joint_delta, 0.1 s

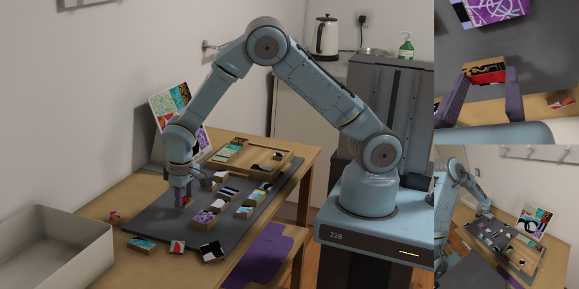R joints 58 43 -10 106 3 37 5, 271 -460 63, 0 0 -100, 100 -2 0, 49. Torso joints 545. Camera 1424 166 757, -85 -38 -37, -42 91 3

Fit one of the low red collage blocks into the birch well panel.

R515461481520498526562490
